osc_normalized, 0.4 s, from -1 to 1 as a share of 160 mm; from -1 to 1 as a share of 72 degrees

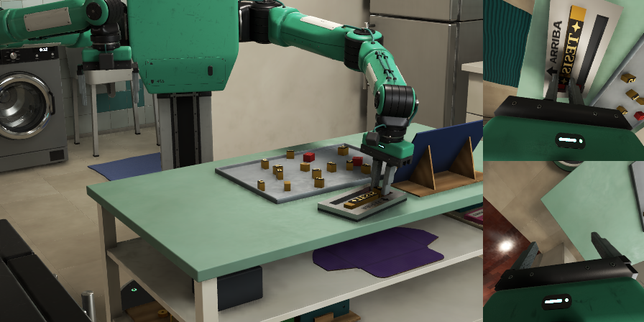R 574 -199 1100, 0 0 -100, 0 100 0, 110. L 753 410 901, -12 -9 -99, -79 -60 15, 20. Base. Camera 2295 -88 1450, -95 11 -29, 12 99 -2

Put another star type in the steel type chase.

[0.000, -0.002, -0.001, 0.000, 0.000, 0.000, -1.00, -0.007, -0.006, -0.035, 0.046, -0.057, 0.000, 1.00, 0.000, 0.000, 0.000]
